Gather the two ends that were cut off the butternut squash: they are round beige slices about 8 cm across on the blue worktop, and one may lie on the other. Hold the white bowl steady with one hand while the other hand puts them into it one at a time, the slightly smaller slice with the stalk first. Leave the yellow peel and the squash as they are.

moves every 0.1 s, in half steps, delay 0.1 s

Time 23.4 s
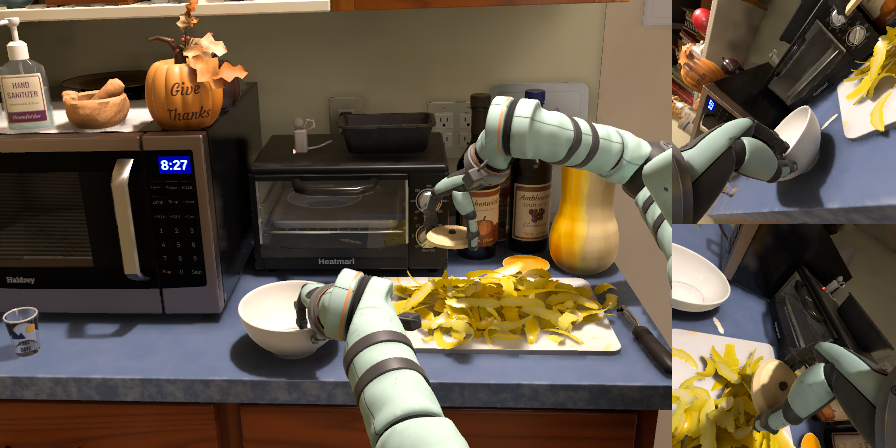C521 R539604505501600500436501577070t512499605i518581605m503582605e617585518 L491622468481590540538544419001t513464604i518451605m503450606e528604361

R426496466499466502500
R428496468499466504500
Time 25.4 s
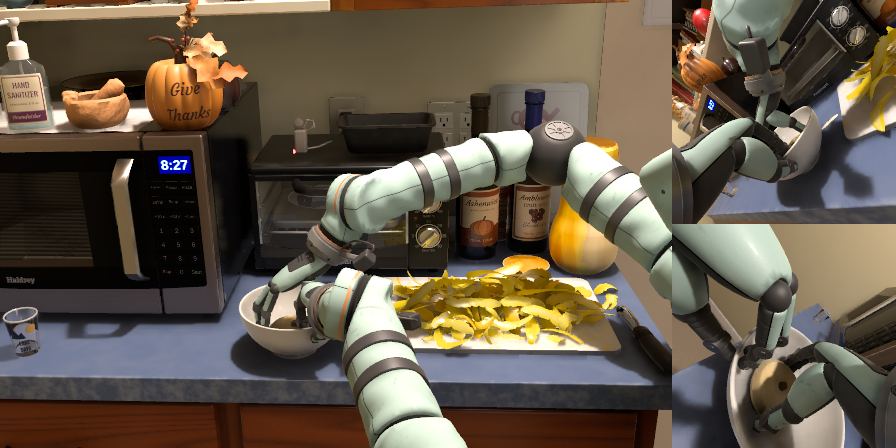C521 R483628483500600500400500494070t513499605i518581606m503581605e578573503 L491622468481590540538544419001t513464604i517451605m503450606e527604361

Rt500503500i500498500m500499500
R502496499t499500500i500499500m500499500
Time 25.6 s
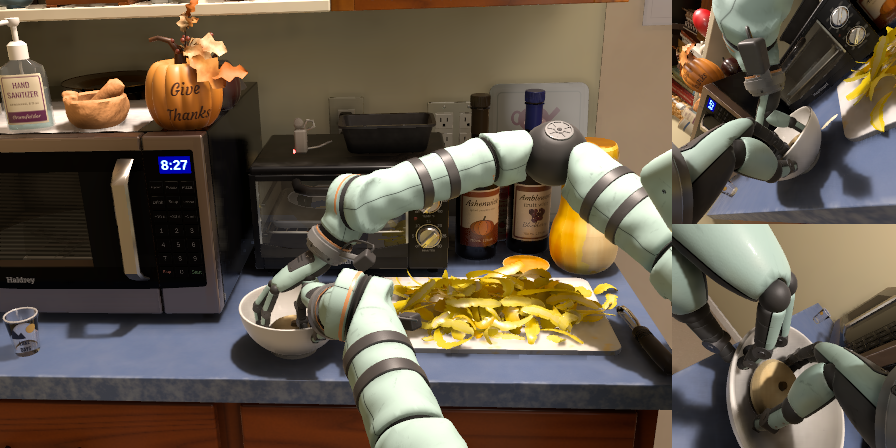C521 R483628483500600500400500494070t513499605i518581605m503581605e578573503 L491622468481590540538544419001t513464604i517451605m503450606e527604361

R502492499t500499500i500501500m500501500
R504488499t500498500i500502500m500502500
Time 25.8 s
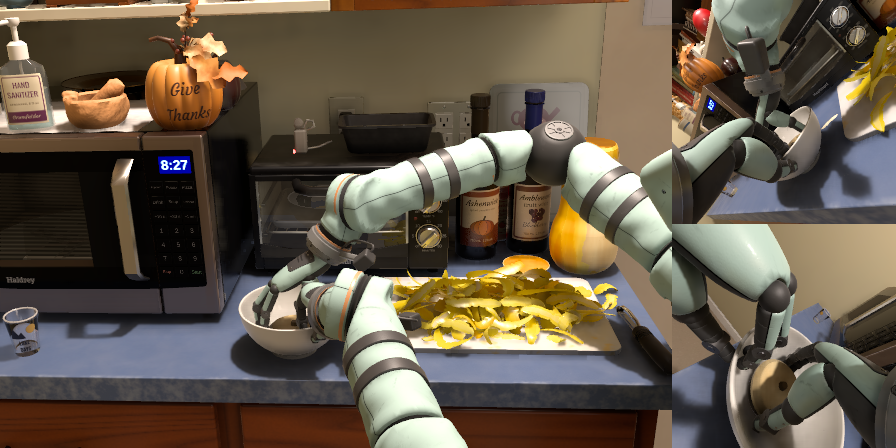C521 R483628484500600500400500494071t512498605i518582605m503582605e578573503 L491622468481590540538544419001t513464604i517451605m503450606e527604361

R504480499t500498500i500502500m500503500
R503472497t500497500i500503500m500504500 Lt500497499i500503499m500503499
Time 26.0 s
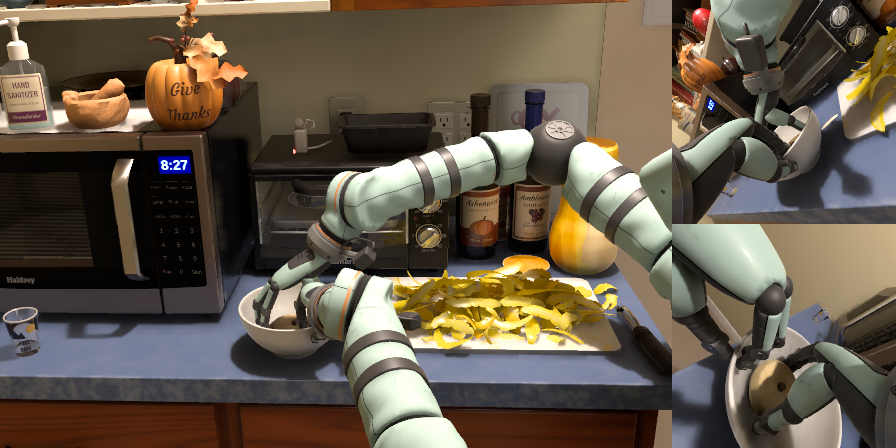C521 R483626484500600500400500494073t512497605i518583605m503583605e578572503 L491622468481590540538544419001t513464604i517451605m503450606e527604361

R501454496t500494499i500505499m500507500
R505434497500502500500m500505500
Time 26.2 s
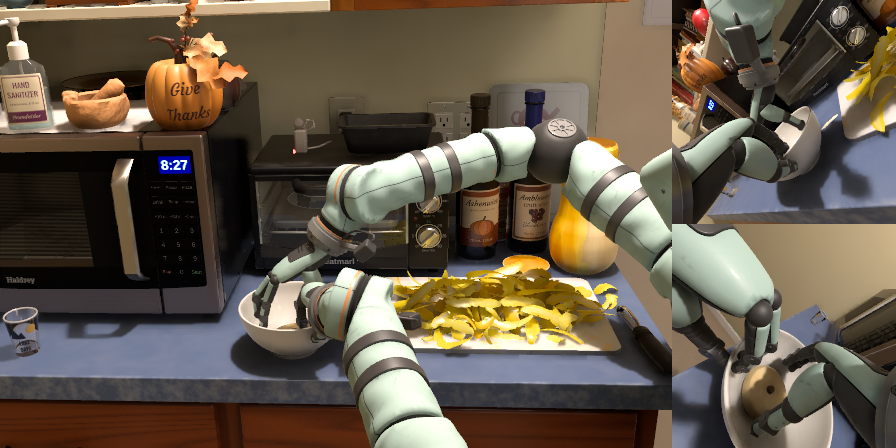C521 R483623484500600500400500494078t512495605i518585605m503585605e578572503 L491622468481590540538544419001t513464604i517451605m503450606e527604361

R518418503500508500500t500496499i500503499
R535416509500516500500
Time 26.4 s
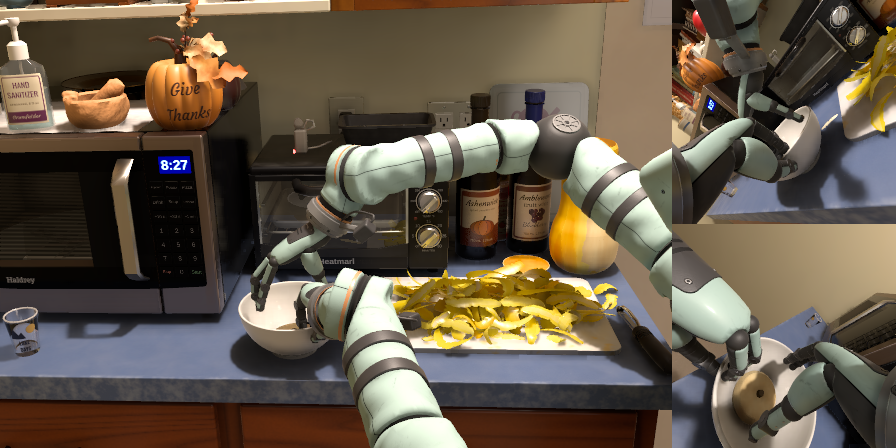C521 R484615484500600500400500496080t512491604i518588604m503589605e579570503 L491622468481590540538544419001t513464604i517451605m503450606e527604361

R552438514500524500500
R567468520500532500500
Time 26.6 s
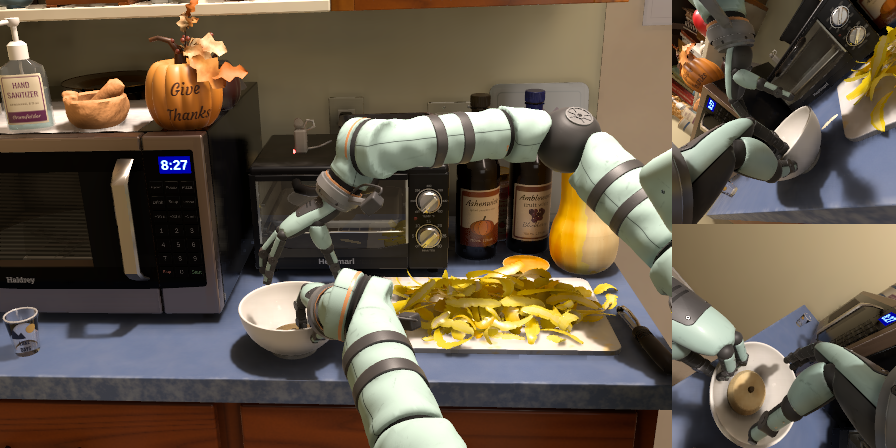C521 R488607486500600500400500503080t512490603i518589604m503589605e582568503 L491622468481590540538544419001t513464604i517451605m503450606e527604361

R572486525501534498500
R572494525501534498500
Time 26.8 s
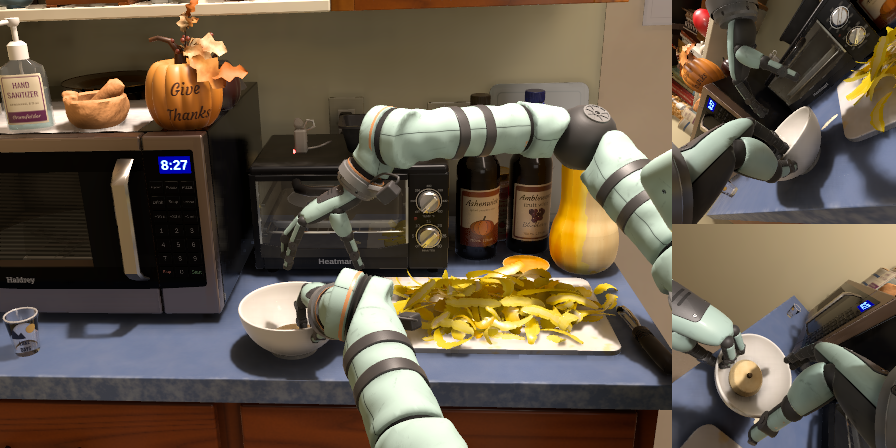C521 R496605488499600500401499516080t512490603i518589604m503589605e589568506 L491622468481590540538544419001t513464604i517451605m503450606e527604361

R572496523501534498500
R573496521501536498500
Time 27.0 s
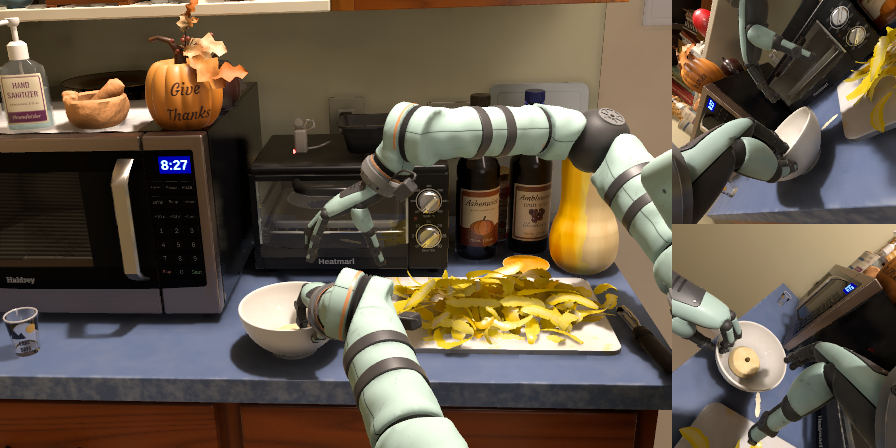C521 R504604491499600500404500529080t512490603i518589604m503589605e595570510 L491622468481590540538544419001t513464604i517451605m503450606e527604361

R571496521501536498500
R572496523501534498500
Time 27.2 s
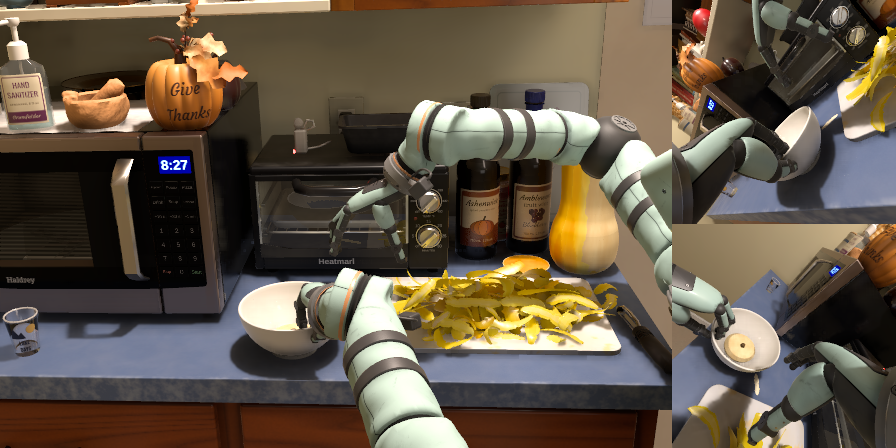C521 R511604494499600500409500542080t512490603i518589604m503589605e600574513 L491622468481590540538544419001t513464604i517451605m503450606e527604361

R574496526501534498500
R574496526501536498500e536530514
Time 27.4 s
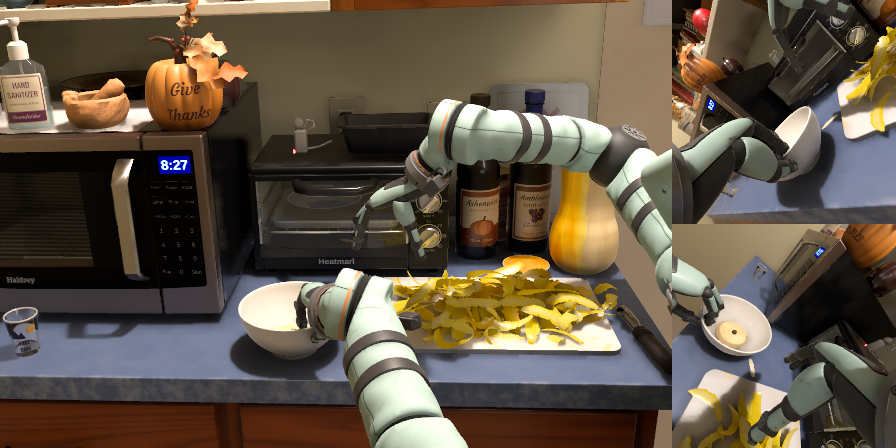C521 R519604497499600500415500553080t512490603i518589604m503589605e604578515 L491622468481590540538544419001t513464604i517451605m503450606e527604361

R575498528501536498500e537526510
R577498531501534498500 Lt499497499
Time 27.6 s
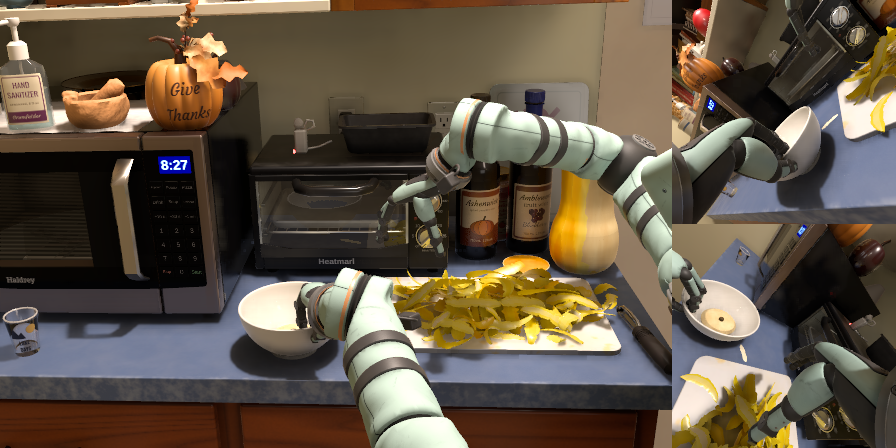C521 R527604500499600499423500564080t512490603i518589604m503589605e609582517 L491622468481590540538544419001t513464604i517451605m503450606e527604361

R580500534501534498500
R581500538501536498500
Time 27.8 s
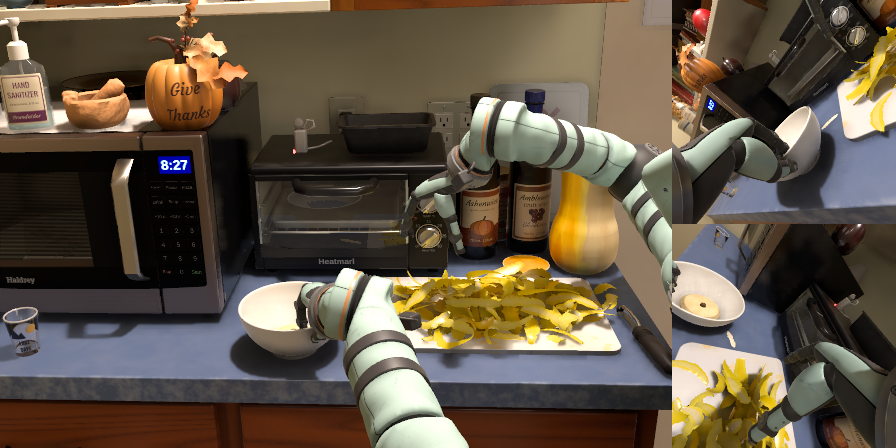C521 R536604504499600500432500573080t512490603i518589604m503589605e614586518 L491622468481590540538544419001t513464604i517451605m503450606e527604361

R583502545501536496500
R586502550501534496500
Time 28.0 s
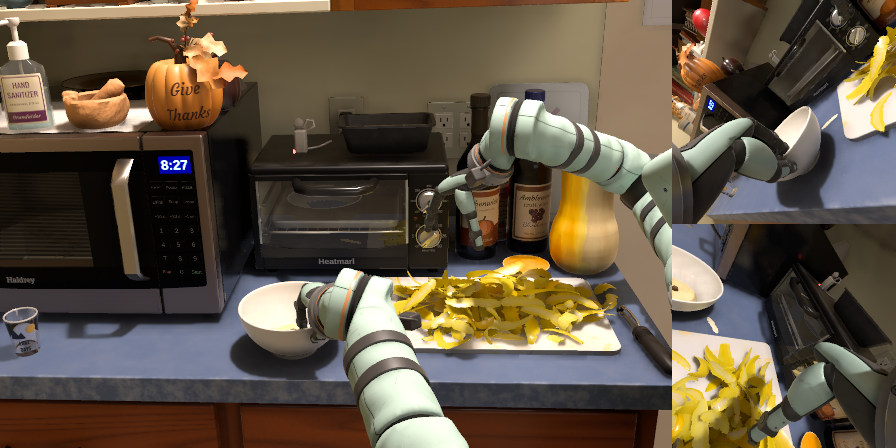C521 R544604509499600500443500582080t512490603i518589604m503589605e619590519 L491622468481590540538544419001t512464604i517451605m503450606e527604361

R588504552501534498500
R587504554501534498500e574510485
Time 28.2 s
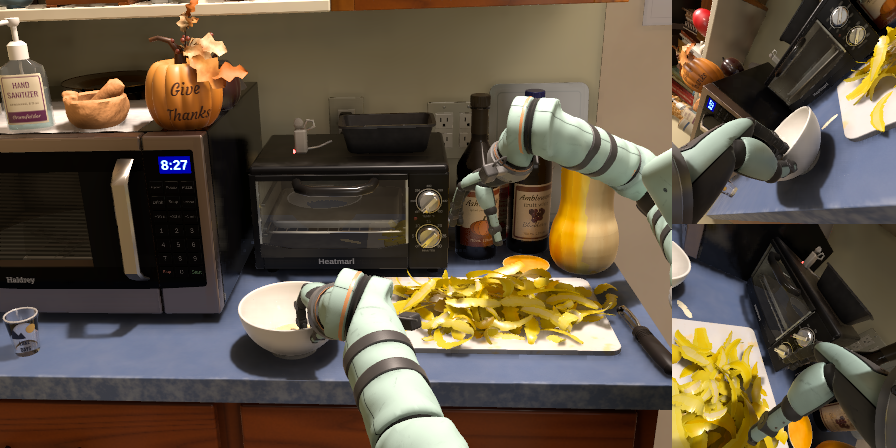C521 R554605515499600500454500589080t512490603i518589604m503589605e626594519 L491622468481590540538544419001t512464604i517451605m503450606e527604361

R587506556501534498500e574508480
R584510557501532498500e563518480
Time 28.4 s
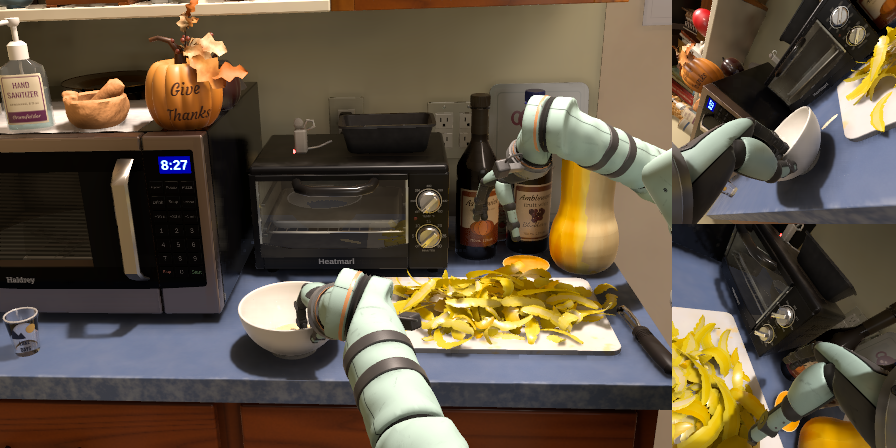C521 R563606522499600500465500594080t512490603i518589604m503589605e634596517 L491622468481590540538544419001t512464604i517451605m503450606e527604361

R573526561499532498500e555520479
R558544561499534498500
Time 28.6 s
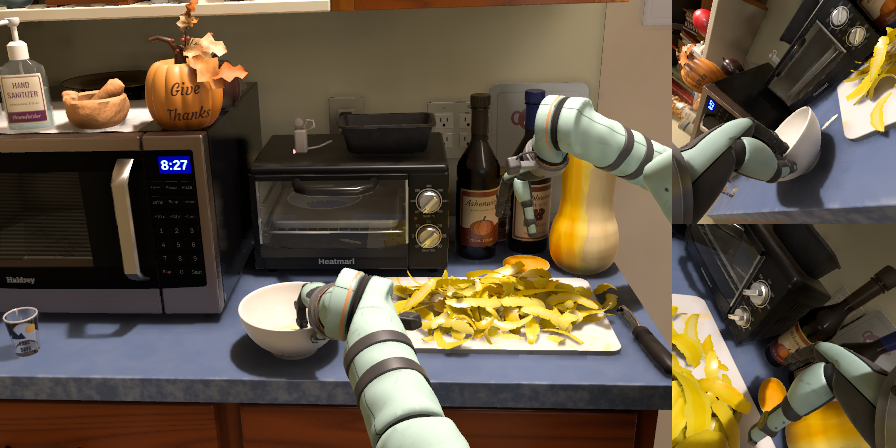C521 R572608529499600499477501597080t512490603i518589604m503589605e642598515 L491622468481590540538544419001t512464604i517451605m503450606e527604361

R537560555499530498500
R515568545496524499500
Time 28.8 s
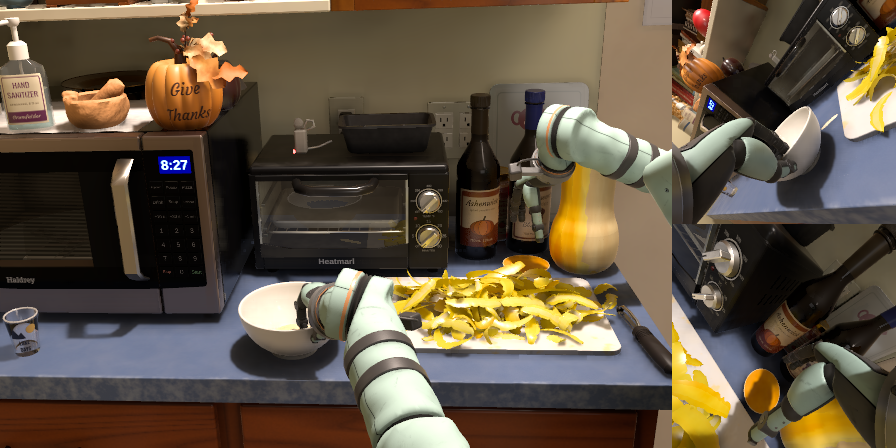C521 R577614536500600498489502599080t512490603i518589604m503589605e647601513 L491622468481590540538544419001t512464604i517451605m503450606e527604361

R506556533496518499500
R503536519498512499500e493522502
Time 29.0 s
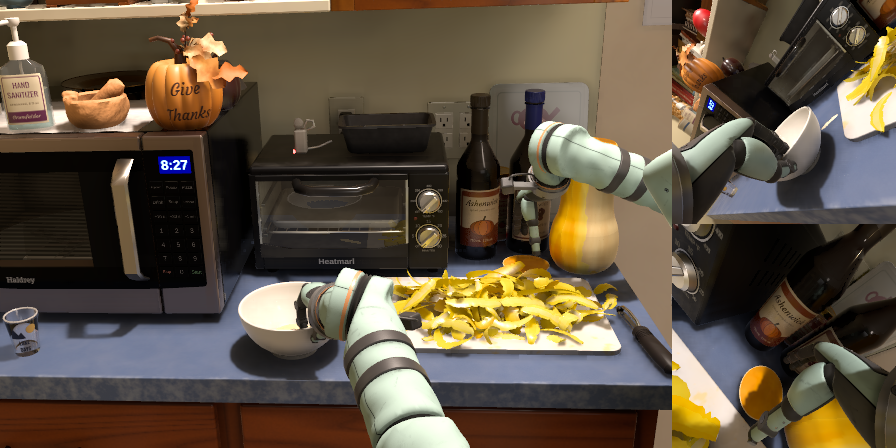C521 R578622541500600496498504600080t512490603i518589604m503589605e648605512 L491622468481590540538544419001t512464604i517451605m503450606e527604361

R502514507e493514502
Re495510503
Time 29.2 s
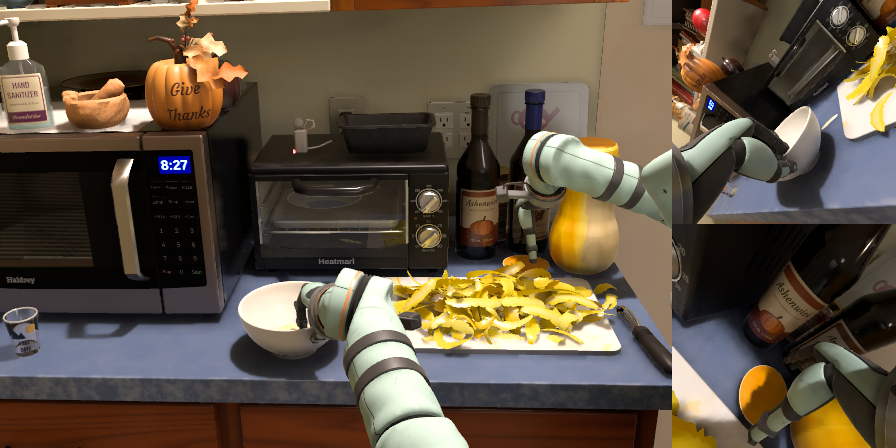C521 R578626542500600495501505600080t512490603i518589604m503589605e648607512 L491622468481590540538544419001t512464604i517451605m503450606e527605361

hold
hold
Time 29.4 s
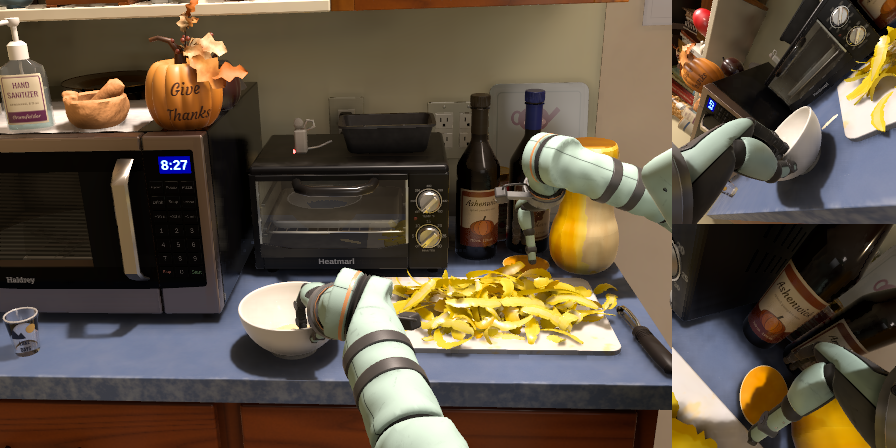C521 R578625542500600495501505600080t512490603i518589604m503589605e647608512 L491622468481590540538544419001t512464604i517451605m503450606e527604361

R502508501
R501518502
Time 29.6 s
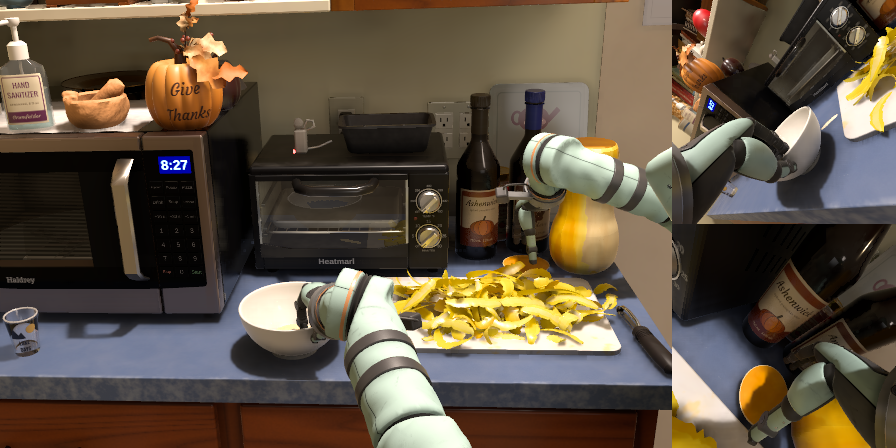C521 R578626542500600496501504600080t512490603i518589604m503589605e647608512 L491622468481590540538544419001t512464604i517451605m503450606e528604361

R502522501
R502520499
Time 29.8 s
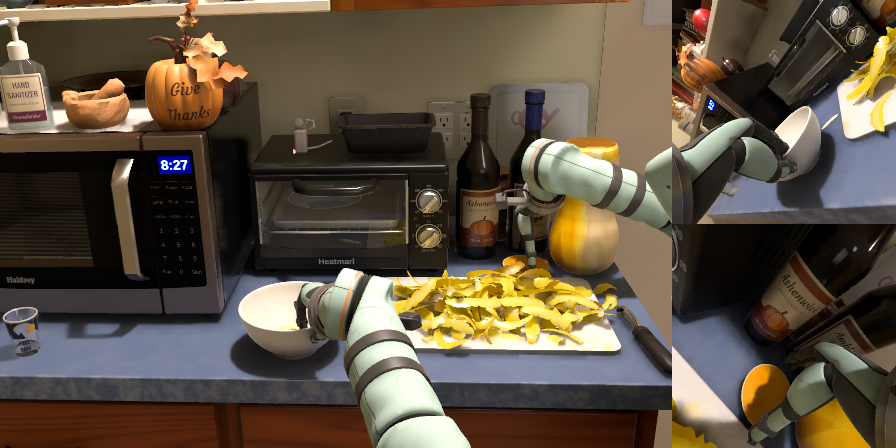C521 R578629543500600496501504600080t512490603i518589604m503589605e648610512 L491622468481590540538544419001t512464604i517451605m503450606e528604361

R502516499
R501512498
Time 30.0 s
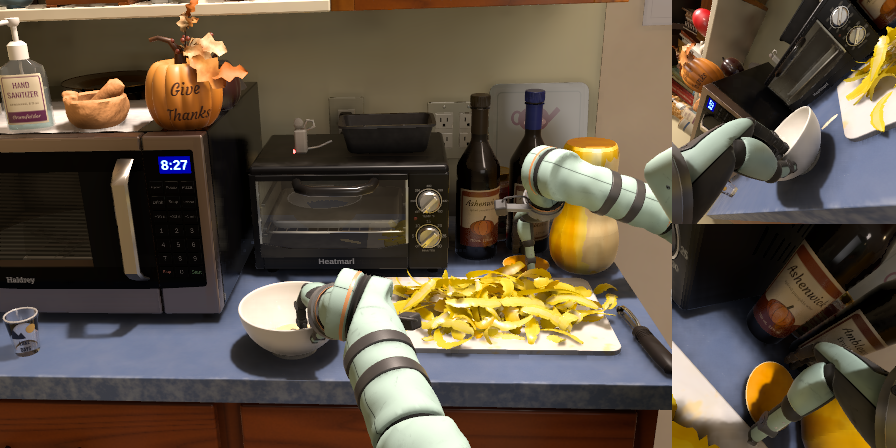C521 R578632543500600496501504600080t512490603i518589604m503589605e648613512 L491622468481590540538544419001t512464604i517451605m503450606e528604361

R501506496
Rt501500500
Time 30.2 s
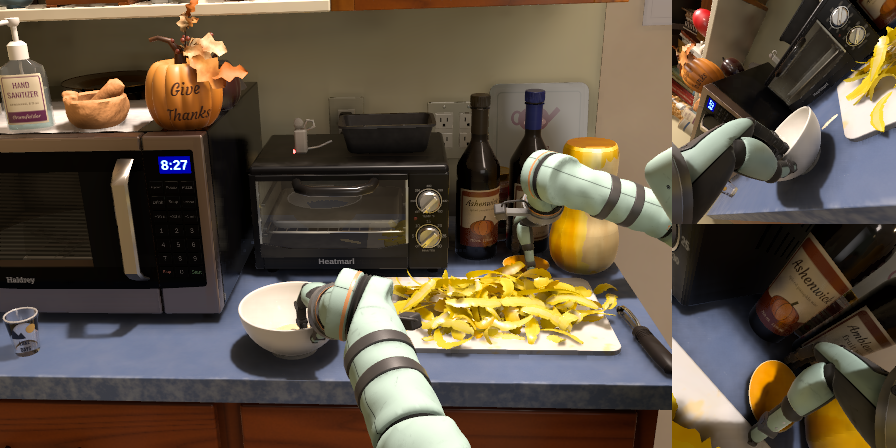C521 R578633543500600495501504600080t512489603i518589604m503589605e648613511 L491622468481590540538544419001t512464604i517451605m503450606e528604361

hold
hold
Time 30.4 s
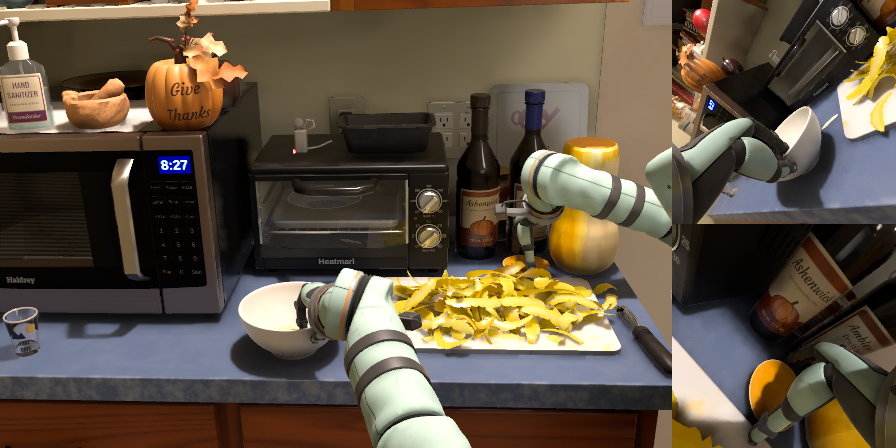C521 R578633543500600495501505600080t512489603i518589604m503589605e648613511 L491622468481590540538544419001t512464604i517451605m503450606e528604361

Rt501500500
Lt501496499
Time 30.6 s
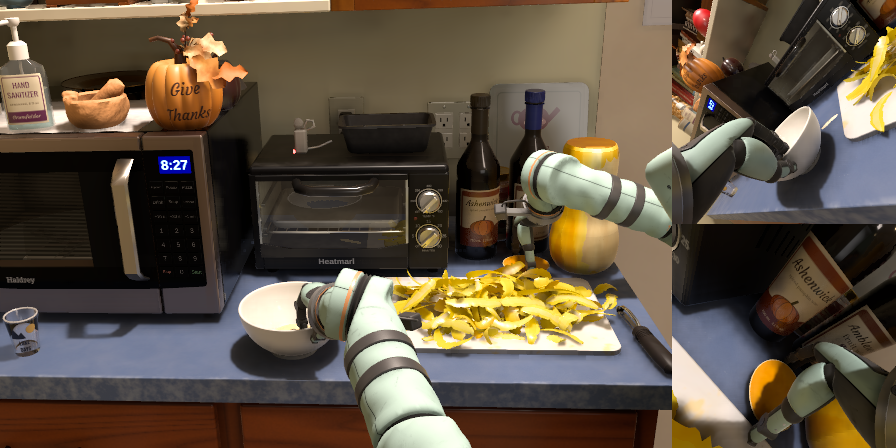C521 R578633543500600495501505600080t512489603i518589604m503589605e648613511 L491622468481590540538544419001t512464604i517451605m503450606e528604361

hold
Rt501506502i500496501m500498500
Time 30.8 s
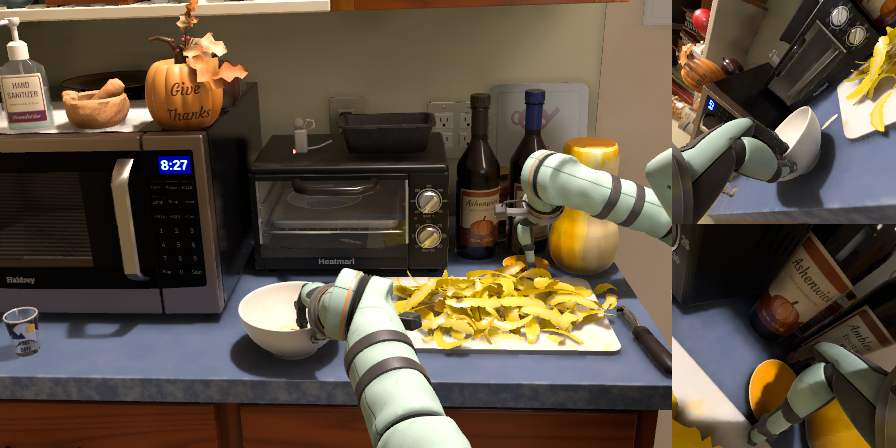C521 R578633543500600495501505600080t512489603i518589604m503589605e648613511 L491622468481590540538544419001t512464604i517451605m503450606e528604361

Rt501510501i500491501m500495500
hold
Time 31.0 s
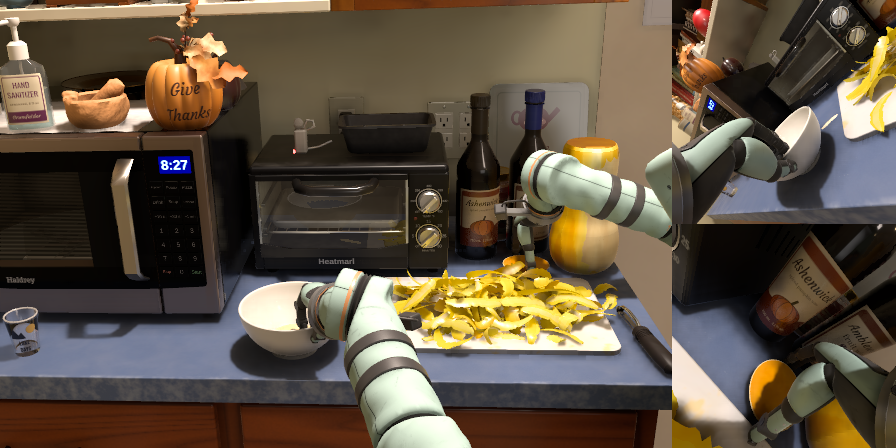C521 R578633543500600495501505600080t512490603i518587605m503588605e648613511 L491622468481590540538544419001t512464604i517451605m503450606e528604361

Ri500494500m500495500
Rt501510501i500495500m500495500
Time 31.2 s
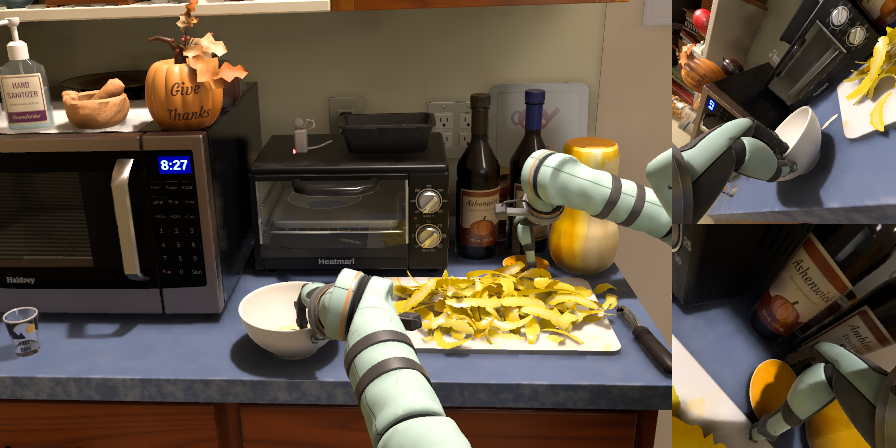C521 R578632543500600495501505600077t512493603i518580605m503585605e648613511 L491622468481590540538544419001t513464604i517451605m503450606e528604361

Rt500504501i500499500m500495500
Rm500495500
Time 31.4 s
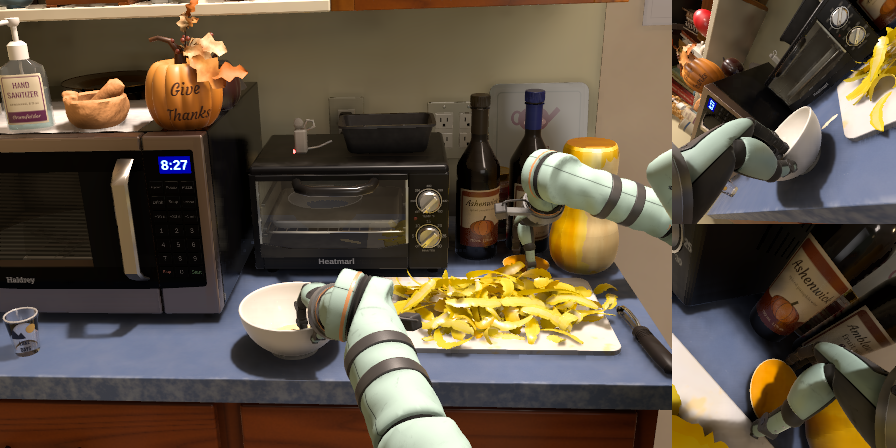C521 R578632543500600495501505600074t512494604i518579605m503582605e648613511 L491622468481590540538544419001t512464604i517451605m503450606e528604361

Rm500495500
Rm500495500
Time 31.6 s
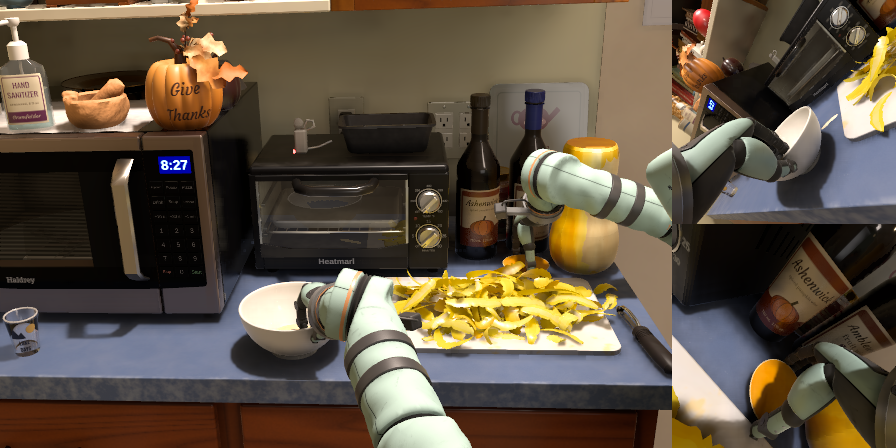C521 R578632543500600494501506600074t512493603i518580605m503578605e648613512 L491622468481590540538544419001t512464604i517451605m503450606e528604361

Rm500495500
Rt501507501i500497500m500499500
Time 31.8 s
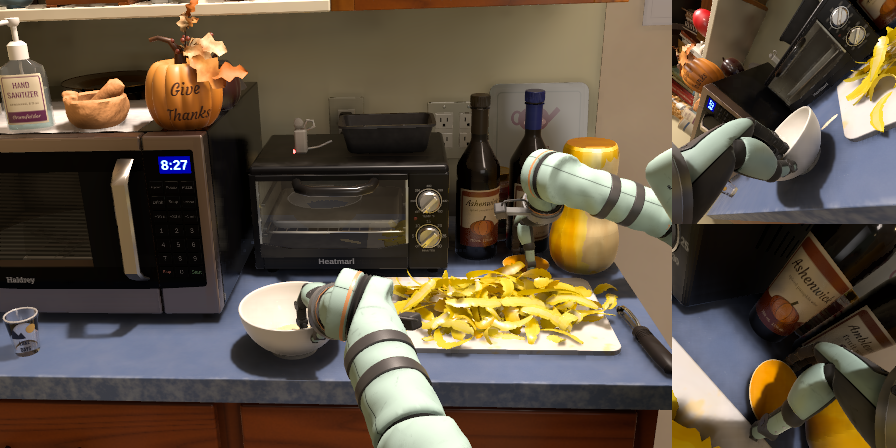C521 R578632543500600494501506600073t512492603i518580605m503577605e648613512 L491622468481590540538544419001t513464604i517451605m503450606e528604361

Rt501511502i500494501m500499500
Rt501513502i500493501
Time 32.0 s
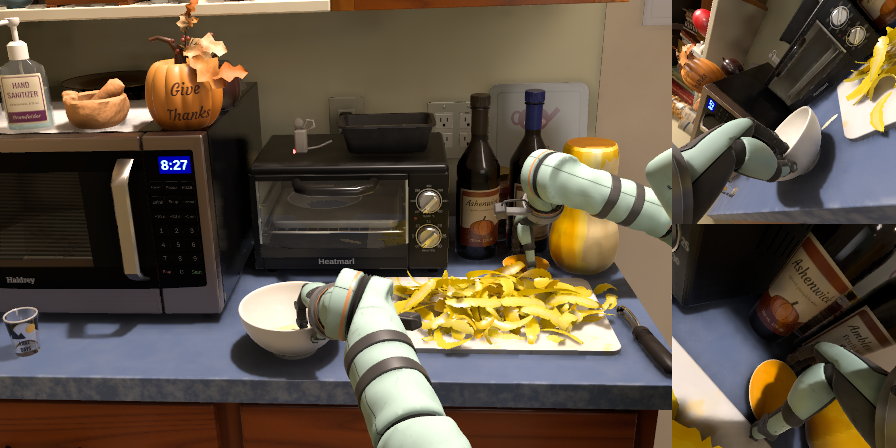C521 R578632543500600495501505600072t512493603i518578605m503577605e648613512 L491622468481590540538544419001t513464604i517451605m503450606e528604361

Ri500495501m500498500
Rt500514502m500497500
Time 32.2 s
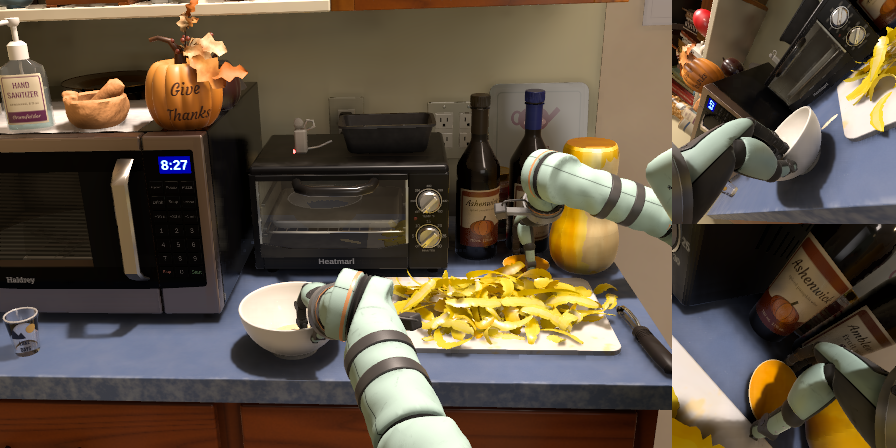C521 R578632543500600495501505600071t512493603i518577606m503577605e648613512 L491622468481590540538544419001t513464604i517451605m503450606e528604361

hold
Ri499495500
R502500499
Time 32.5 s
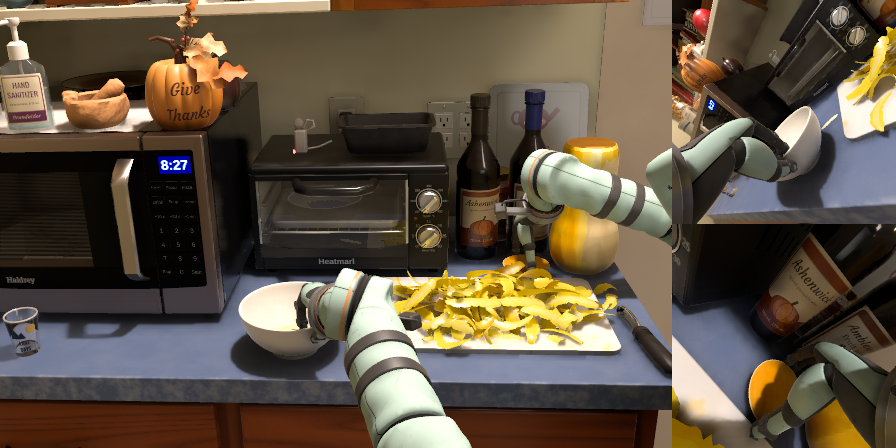C521 R578632543500600495501505600071t512493604i518577606m503576605e648613512 L491622468481590540538544419001t513464604i517451605m503450606e528604361

R502490499
R502476499
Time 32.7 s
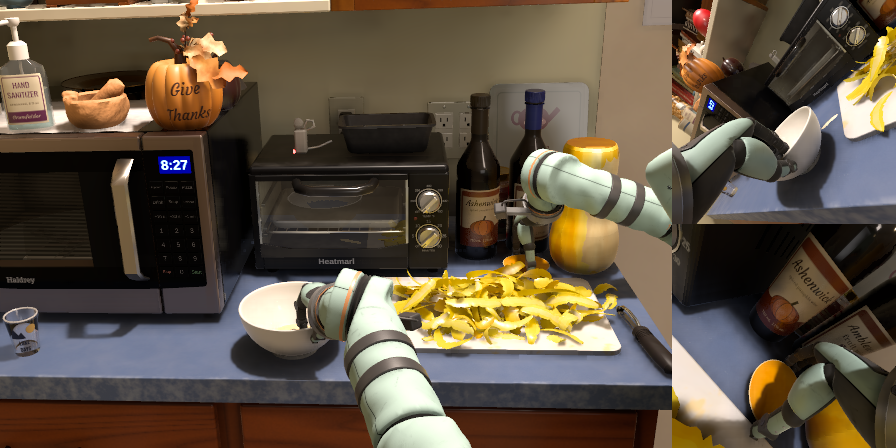C521 R578632543500600495501505600070t512494604i518577605m503576605e648613512 L491622468481590540538544419001t513464604i517451605m503450606e528604361

R502454494
R501432488502498501500e494458507
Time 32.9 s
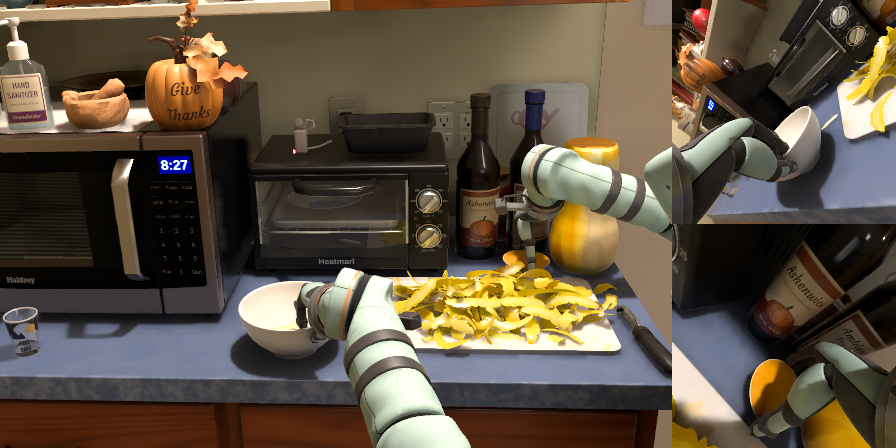C521 R578629543500600495501505600070t512495604i518578605m503577605e648611512 L491622468481590540538544419001t513464604i517451605m503450606e528604361

R502418469502488501500e495460505
R497414448502478501500
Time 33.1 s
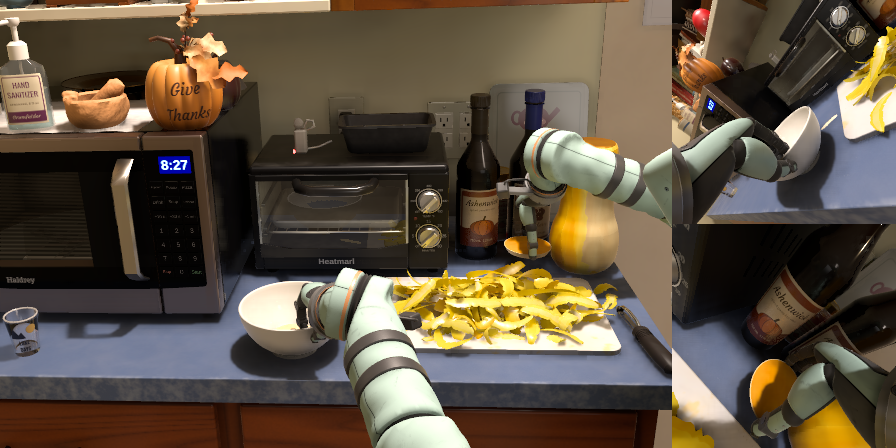C521 R578621541500600496499504600070t512495604i518578605m503577605e648606512 L491622468481590540538544419001t513464604i517451605m503450606e527604361

R484424436502472501500
R465440431500468500500
